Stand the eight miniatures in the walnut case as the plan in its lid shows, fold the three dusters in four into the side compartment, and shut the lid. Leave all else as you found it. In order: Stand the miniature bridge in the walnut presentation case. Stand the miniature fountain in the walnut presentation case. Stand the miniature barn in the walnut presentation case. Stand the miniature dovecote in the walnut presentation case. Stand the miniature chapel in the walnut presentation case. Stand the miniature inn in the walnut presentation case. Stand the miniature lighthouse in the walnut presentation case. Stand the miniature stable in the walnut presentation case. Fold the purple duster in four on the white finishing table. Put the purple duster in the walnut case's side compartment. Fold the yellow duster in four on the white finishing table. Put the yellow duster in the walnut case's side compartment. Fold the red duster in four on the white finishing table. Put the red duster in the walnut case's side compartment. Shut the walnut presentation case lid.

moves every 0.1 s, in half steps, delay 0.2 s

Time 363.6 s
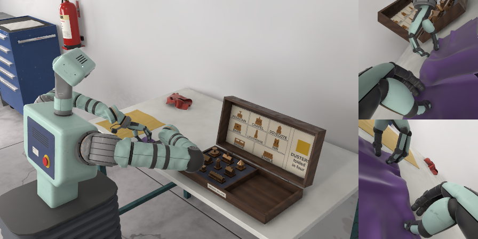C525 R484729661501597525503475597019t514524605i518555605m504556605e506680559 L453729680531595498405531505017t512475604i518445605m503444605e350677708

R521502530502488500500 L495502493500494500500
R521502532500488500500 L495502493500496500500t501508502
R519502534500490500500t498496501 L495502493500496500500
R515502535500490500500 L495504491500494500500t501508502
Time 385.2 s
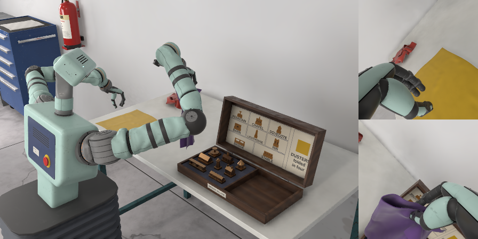C525 R508643625504600504576495565000t514540602i517548606m502542603e508644549 L418698721500600500424500435020t513477604i518445605m503444605e326649702

R539498441e502518454
R539496441
R539500441
R539498441
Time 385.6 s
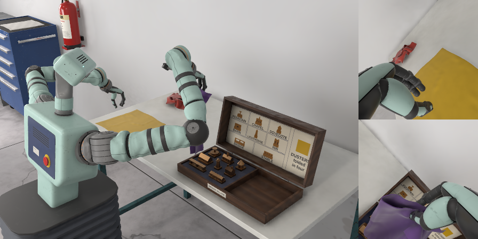C525 R517643613504600504576495565000t514540602i517548606m502542603e508648538 L418698721500600500424500435020t513477604i518445605m503444605e326649702

R539498441e497522464
R539500443
R541500443
R541500443
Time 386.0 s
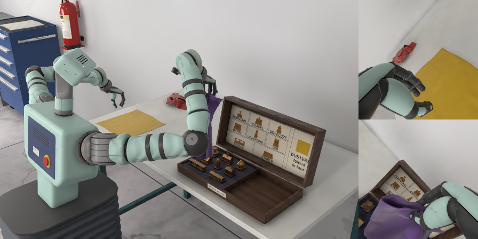C525 R526643600503600504576495565000t514540602i517548606m502542603e507652529 L418698721500600500424500435020t513477604i518445605m503444605e326649702

R539500441e494522473
R539500441e496524480
R539500443e496520482
R539500443
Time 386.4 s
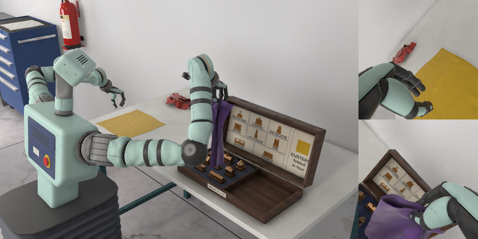C525 R535643588504600504576495565000t514540602i517548606m502542603e506656522 L419698721500600500424500435020t513477604i518445605m503444605e326649702

R539498443
R537500445
R535500449e498516496
R532504453e500520500
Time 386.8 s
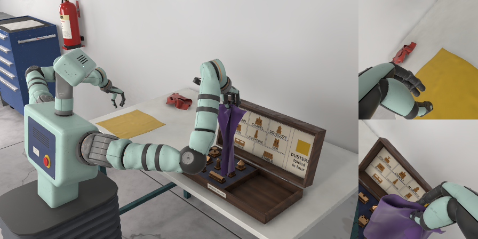C525 R544644575503600504576495565000t514540602i517548606m502542603e504659517 L419698721500600500424500435020t513477604i518445605m503444605e326649702

R530510458e500520500
R525514464
R523516470
R518520474
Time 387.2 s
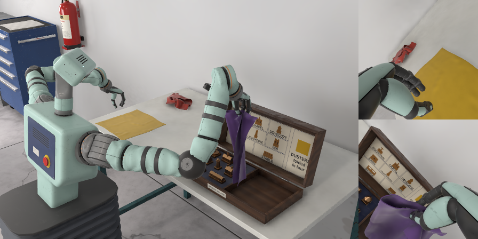C525 R552646565503600504576495565000t514540602i517548606m502542603e504663517 L419698721500600500424500435020t513477604i518445605m503444605e326649702

R514520477
R512518481
R509516485
R507514489
